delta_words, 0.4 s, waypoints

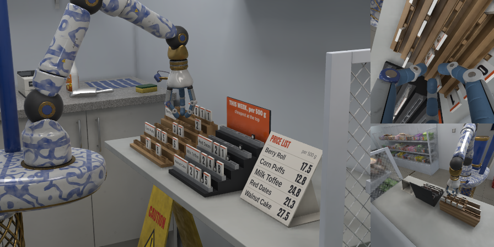R -19 413 1834, 4 100 2, 90 -5 44, 22, tips 0 -19 146, 16 10 146, -16 10 146. Base. Camera 571, -1 24 97, 100 2 0

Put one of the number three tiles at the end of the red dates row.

R left 1 down 23 tipaway 0 close 1t500500500i500500500m500500500 B500500500
